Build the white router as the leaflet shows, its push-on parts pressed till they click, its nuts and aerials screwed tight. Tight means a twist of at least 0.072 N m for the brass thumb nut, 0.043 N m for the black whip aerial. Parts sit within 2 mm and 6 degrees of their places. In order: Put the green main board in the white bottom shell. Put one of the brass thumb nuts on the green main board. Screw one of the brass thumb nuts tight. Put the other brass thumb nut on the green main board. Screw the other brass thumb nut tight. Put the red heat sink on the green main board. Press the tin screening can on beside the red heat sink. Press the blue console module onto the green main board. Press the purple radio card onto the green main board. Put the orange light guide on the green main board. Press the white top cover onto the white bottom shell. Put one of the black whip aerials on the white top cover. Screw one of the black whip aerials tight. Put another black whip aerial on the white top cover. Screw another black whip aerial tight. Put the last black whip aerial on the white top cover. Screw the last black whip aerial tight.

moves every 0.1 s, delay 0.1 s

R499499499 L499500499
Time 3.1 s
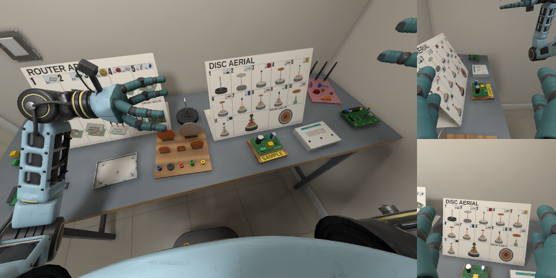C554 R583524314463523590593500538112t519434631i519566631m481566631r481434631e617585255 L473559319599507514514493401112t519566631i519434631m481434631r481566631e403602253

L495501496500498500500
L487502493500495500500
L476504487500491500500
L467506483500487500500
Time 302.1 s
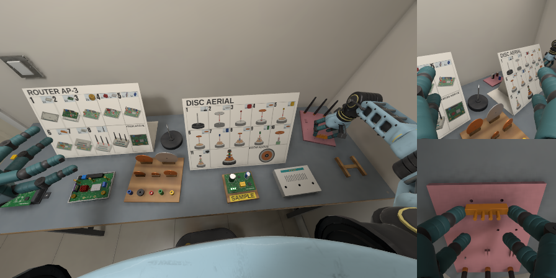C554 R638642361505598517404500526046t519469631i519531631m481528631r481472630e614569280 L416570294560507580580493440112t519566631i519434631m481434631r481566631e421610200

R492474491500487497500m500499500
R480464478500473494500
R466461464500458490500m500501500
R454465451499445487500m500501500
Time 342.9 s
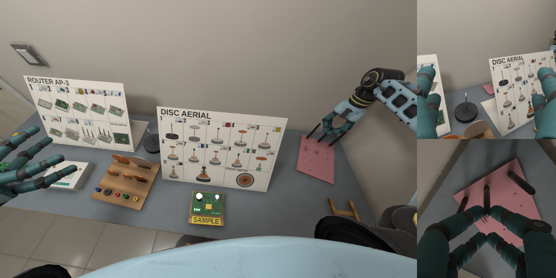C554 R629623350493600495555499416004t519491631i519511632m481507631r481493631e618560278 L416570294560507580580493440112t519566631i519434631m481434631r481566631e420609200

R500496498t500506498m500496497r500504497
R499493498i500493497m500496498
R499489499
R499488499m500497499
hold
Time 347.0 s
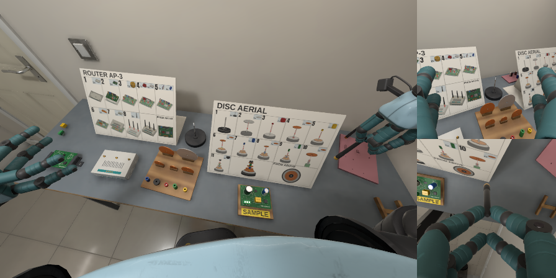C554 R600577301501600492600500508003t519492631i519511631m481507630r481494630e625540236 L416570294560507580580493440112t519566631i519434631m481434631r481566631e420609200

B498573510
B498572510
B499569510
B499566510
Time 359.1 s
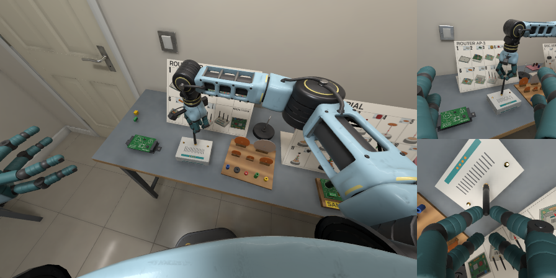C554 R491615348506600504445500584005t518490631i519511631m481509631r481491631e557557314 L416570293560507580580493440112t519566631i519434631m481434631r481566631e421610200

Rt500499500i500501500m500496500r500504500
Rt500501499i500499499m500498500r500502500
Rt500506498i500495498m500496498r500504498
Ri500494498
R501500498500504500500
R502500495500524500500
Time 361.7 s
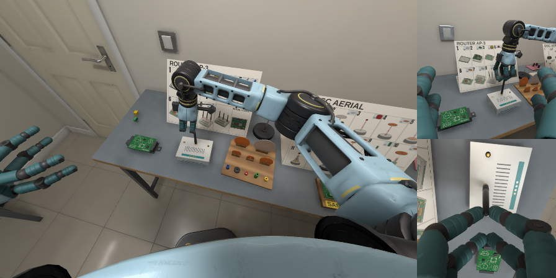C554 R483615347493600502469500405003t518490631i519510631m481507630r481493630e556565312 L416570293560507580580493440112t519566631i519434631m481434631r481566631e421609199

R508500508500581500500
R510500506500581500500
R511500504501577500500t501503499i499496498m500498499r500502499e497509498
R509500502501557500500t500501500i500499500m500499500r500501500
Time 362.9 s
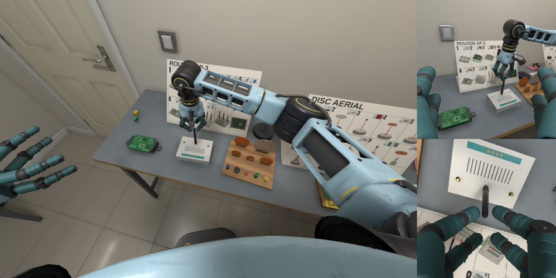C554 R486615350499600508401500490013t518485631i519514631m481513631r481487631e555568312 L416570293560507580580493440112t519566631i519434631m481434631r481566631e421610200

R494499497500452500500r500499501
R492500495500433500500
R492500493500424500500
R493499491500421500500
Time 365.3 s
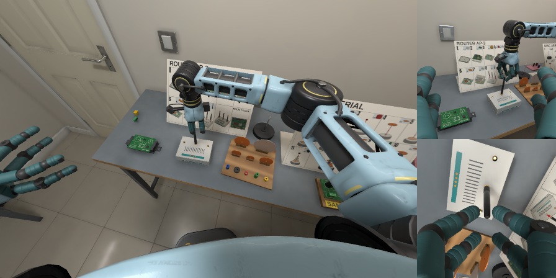C554 R491615346507600502472500596013t519485631i519514631m481514631r481486631e557557314 L416570293560507580580493440112t519566631i519434631m481434631r481566631e421610199

R500499504500466500500
hold
hold
hold
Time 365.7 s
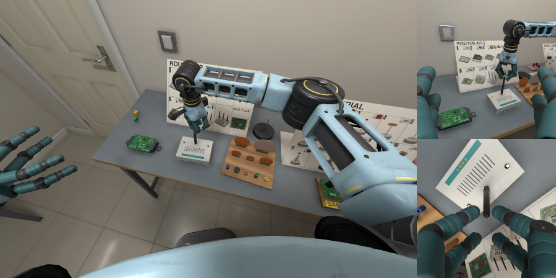C554 R491615348507600504445500584013t519485631i519514631m481514631r481486631e557557314 L416570293560507580580493440112t519566631i519434631m481434631r481566631e421610199

hold
R502499500
R503499501t500506500i500495500m500496501r500506500
hold
Rt500506500i500495500m500496500r500506500
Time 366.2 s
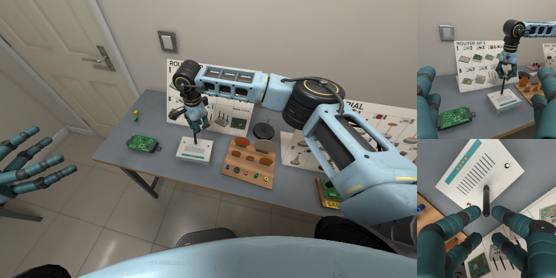C554 R491615348507600504445500584006t519489631i519511631m481512631r481489632e557557314 L416570293560507580580493440112t519566631i519434631m481434631r481566631e421610200

Rt500501500i500495500m500494500r500506500
Ri500499500m500494500r500505500
Ri500500499
R501500499t500504498i500496498m500497498r500504498
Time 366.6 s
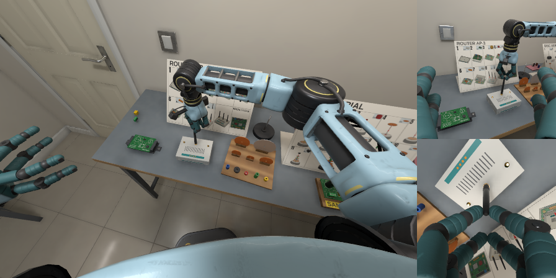C554 R491615348507600504445500584005t519489632i519510631m481507632r481494632e557557314 L416570293560507580580493440112t519566631i519434631m481434631r481566631e421610200

Rt500506498i500493497m500496497r500506497
R501500499500504500500
R502500496500524500500
R503500492500547500500
R503500489500566500500
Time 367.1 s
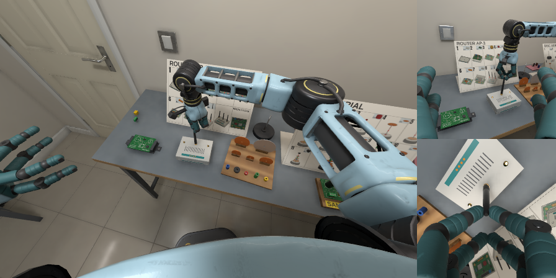C554 R491615348507600503462500592003t519490632i519510631m481508631r481495631e557557314 L416570293560507580580493440112t519566631i519434631m481434631r481566631e421610200

R502500488500576500500
R500500488500580500500e500508499
R497500488500581500500e499510499
R495500489500581500500e498511499
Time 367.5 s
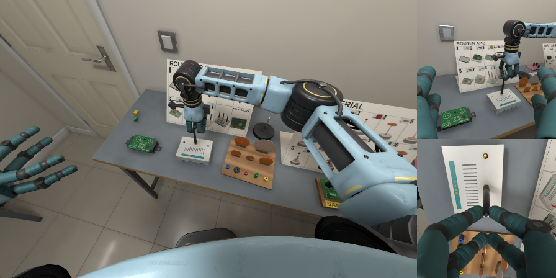C554 R491615344507600497542500591003t519490632i519510631m481508631r481495631e557559314 L416570293560507580580493440112t519566631i519434631m481434631r481566631e421610200

R493500491500581499500
R491499493500581499500
R490500495500581500500
R490500498500581500500
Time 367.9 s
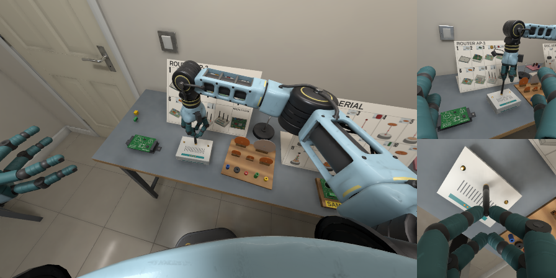C554 R488615341503600492596500527003t519491631i519510631m481508631r481495631e556562313 L416570293560507580580493440112t519566631i519434631m481434631r481566631e421610200

R490500500500581500500
R490500503500581500500
R491500505500581500500
R493500507500581500500
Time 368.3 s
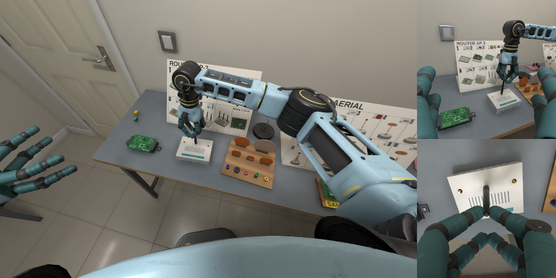C554 R485615342496600493583499445003t519491631i519510631m481508631r481495631e556563313 L416570293560507580580493440112t519566631i519434631m481434631r481566631e421610200

R495500509500582500500
R497500510500582500500
R499500510500581500500
R501500510500581500500
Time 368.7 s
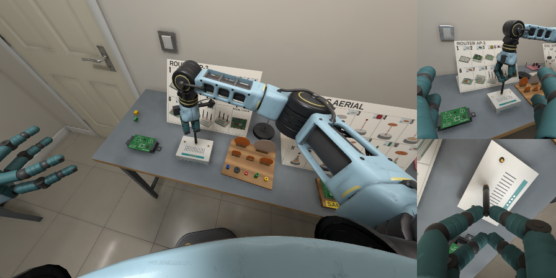C554 R483615345493600499511499401003t519490632i519510631m481508631r481495631e556565313 L416570293560507580580493440112t519566631i519434631m481434631r481566631e421610199

R504499510501581500500
R506499509501581500500
R508499508501581500500
R510500506500581501500e499509498
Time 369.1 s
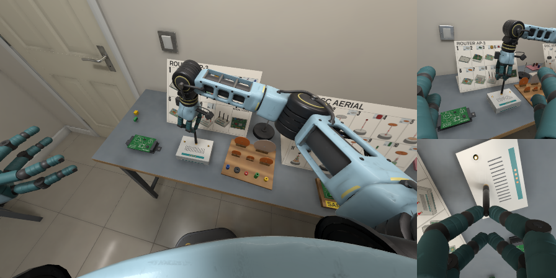C554 R484615349495600505432500427003t519490632i519510631m481508631r481495631e556565312 L416570293560507580580493440112t519566631i519434631m481434631r481566631e421609199

R511500504500577501500t500504499i500495499m500497499r500503499
R509500502500557501500t500501500i500498500m500499500r500501500
R506500501500534500500t500499500i500501500m500501500r500499500
Rt500497500i500503500m500503500r500497500
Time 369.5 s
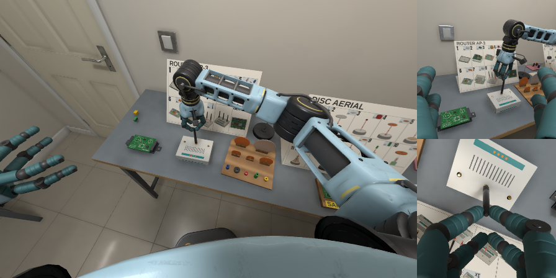C554 R487615350498600508401499486005t518490632i519510632m481508631r481494632e556568312 L416570293560507580580493440112t519566631i519434631m481434631r481566631e421610199

Rt500495500i500505500m500505500r500495500
Rt500495500i500506500m500505500r500492500
Rt500497499i500502500
Rt500500499
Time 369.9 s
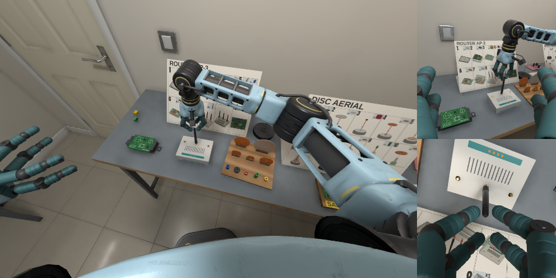C554 R487615350499600508400500490015t518484632i519515632m481513631r481488631e556568312 L416570293560507580580493440112t519566631i519434631m481434631r481566631e421609200

R501499499501496500500
R498499498501476500500
R494499496500453500500
R492499494500434500500
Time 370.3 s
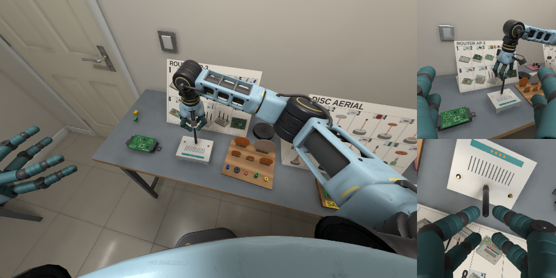C554 R486615350498600508404500472013t518485631i519514631m481514631r481486631e556567312 L416570293560507580580493440112t519566631i519434631m481434631r481566631e421610200

R492499492500424500500
R494499491500421500500
R495499489500419500500
R497499488500419500500
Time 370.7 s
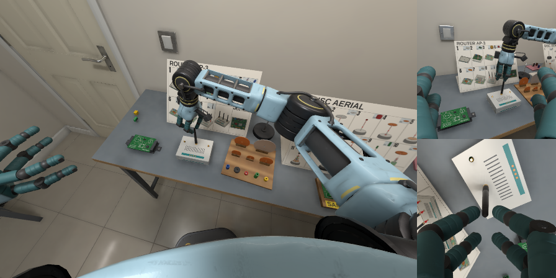C554 R483615348493600503455500411013t518485631i519514631m481514631r481486631e556566312 L416570293560507580580493440112t519566631i519434631m481434631r481566631e421610200

R500500487500419501500
R502500488500419501500
R505499488500419501500
R507499489500419500500
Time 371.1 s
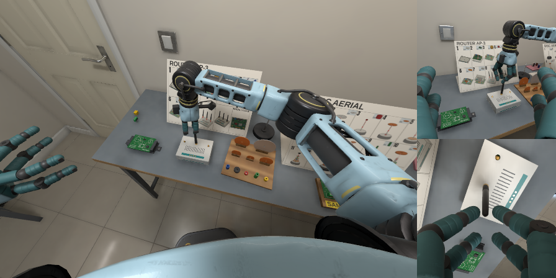C554 R483615344493600497539500408013t518485631i519514631m481514631r481486631e556564313 L416570293560507580580493440112t519566631i519434631m481434631r481566631e421610200

R509499490500419500500
R511500492500419500500
R512499495500419500500
R513500497500419500500
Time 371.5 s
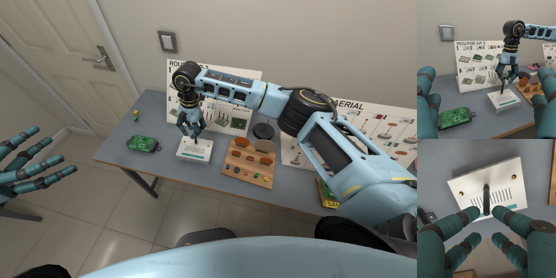C554 R486615341498600493595500470013t518485631i519514631m481514631r481486631e557563313 L416570293560507580580493440112t519566631i519434631m481434631r481566631e421610200

R513499499500419500500
R513499502500419500500
R512499505500419500500
R510499507500419500500
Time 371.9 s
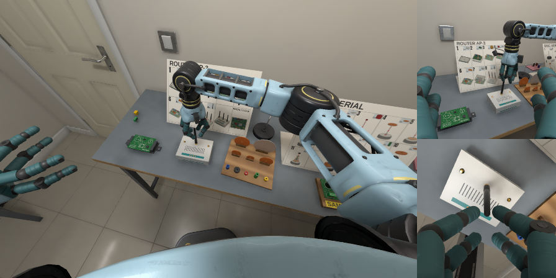C554 R490615342504600494585500553013t518485631i519514631m481514631r481486631e557560313 L416570293560507580580493440112t519566631i519434631m481434631r481566631e421610200

R509500508500419500500
R506499510500419500500
R504499511500419500500
R501500511500419499500
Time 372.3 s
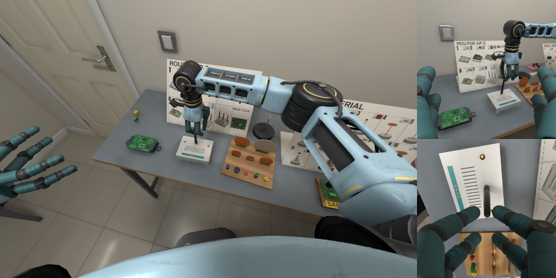C554 R492615345508600499514500599013t518485631i519514631m481514631r481486631e557558314 L416570293560507580580493440112t519566631i519434631m481434631r481566631e421610200

R499499510500423500500
R499499507500443500500
R500499504500466500500
hold
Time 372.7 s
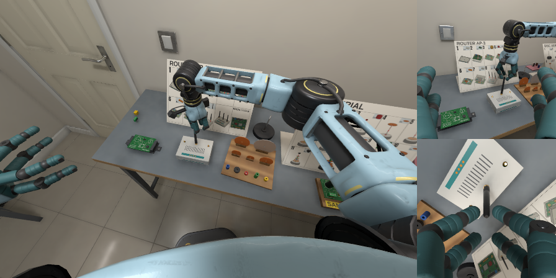C554 R491615348507600504449500586013t518485631i519514631m481514631r481486631e557557314 L416570293560507580580493440112t519566631i519434631m481434631r481566631e421610199

hold
hold
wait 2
R502500500t500505500i500494500m500495500r500506500
hold
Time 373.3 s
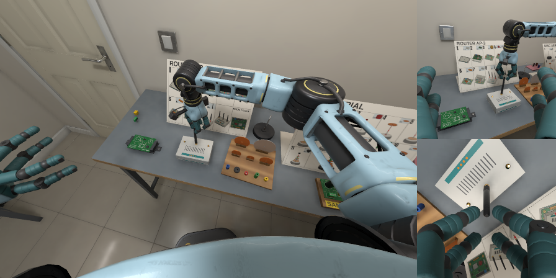C554 R491615348507600504445500584013t518485631i519514631m481514631r481486631e557557314 L416570293560507580580493440112t519566631i519434631m481434631r481566631e421610199

Rt500505500i500494500m500495500r500506500
Rt500505500m500495500r500506500
Rt501500500i500499499m500495500r500505500
Rt500501499i500496498m500499499r500502499
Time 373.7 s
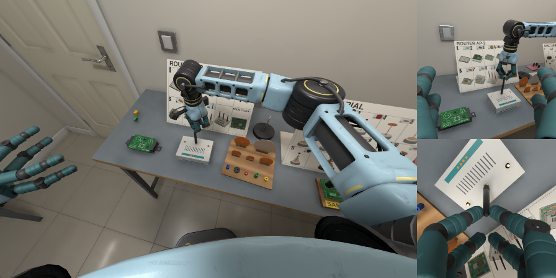C554 R491615349507600504445500584004t518490632i519511632m481508631r481493632e557557314 L416570293560507580580493440112t519566631i519434631m481434631r481566631e421610200

Rt500504498i500491497m500496498r500505497
Ri500492497
R501499499500504500500
R503499496500524500500
R504499492500547500500
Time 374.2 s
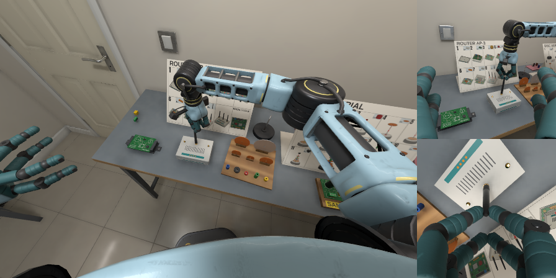C554 R491615349507600504447500585003t518490631i519509632m481508631r481494631e557557314 L416570293560507580580493440112t519566631i519434631m481434631r481566631e421609199

R503499489500566500500
R502500488500576500500
R499500488500579500500
R497499488500581500500e498510499
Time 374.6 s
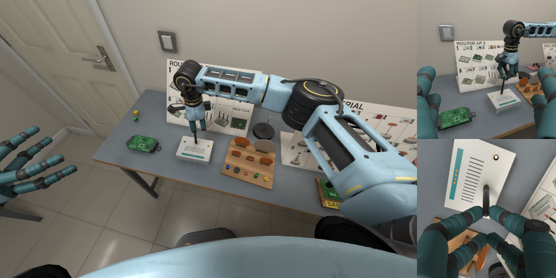C554 R492615346508600499511500599003t518490631i519509632m481507631r481494631e557558314 L416570293560507580580493440112t519566631i519434631m481434631r481566631e421609199

R495499489500581500500
R493500491500581500500
R491499493500581500500
R490500494500581500500
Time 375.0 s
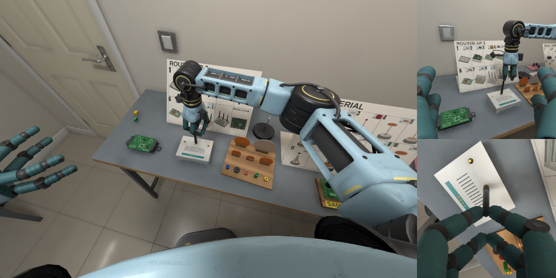C554 R490615343504600493582500557003t518490631i519509632m481507631r481494631e557561313 L416570293560507580580493440112t519566631i519434631m481434631r481566631e421610200

R490499497500581500500
R490500500500581500500
R490499502500581500500
R491500505500581500500
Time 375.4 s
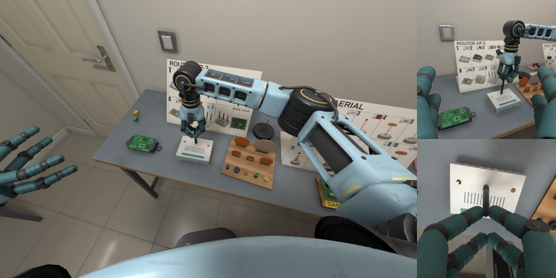C554 R486616342498600492597500474003t518490631i519509632m481507631r481494631e557563313 L416570293560507580580493440112t519566631i519434631m481434631r481566631e421610200

R493499507500581500500
R494499509500581500500
R497499510500582500500
R499500510500581500500
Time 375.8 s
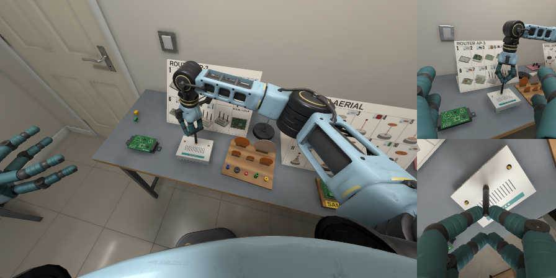C554 R484615344493600496543500410003t518490631i519509632m481507631r481494631e556564313 L416570293560507580580493440112t519566631i519434631m481434631r481566631e421610199

R501500510500581500500
R504499510500581500500
R506499509500581500500
R508499508500581500500e499508498
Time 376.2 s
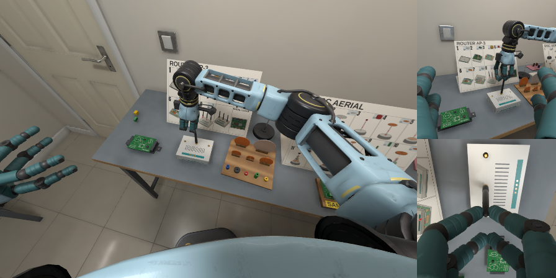C554 R484616348493600503459500409003t518490631i519509631m481507631r481494631e556565312 L416570293560507580580493440112t519566631i519434631m481434631r481566631e421610199

R510499507501581500500
R511500505501578500500t500503499i500496499m500497499r500503499
R509499502501558500500t500501500i500498500m500499500r500501500
Rt500499500i500501500m500501500r500499500
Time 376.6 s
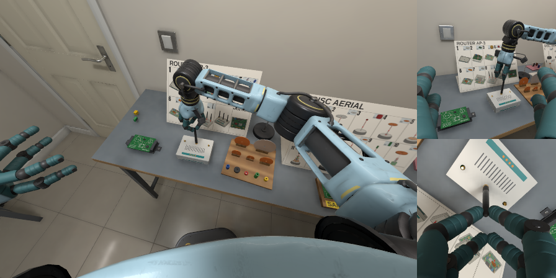C554 R486615350498600507404500470004t518490631i519509632m481508631r481494631e556567312 L416569293560507580580493440112t519566631i519434631m481434631r481566631e421609199

R503499499t500497500i500503500m500503500r500497500
Rt500495500i500505500m500505500r500495500
hold
Rt500498500i500503499m500504500r500494500
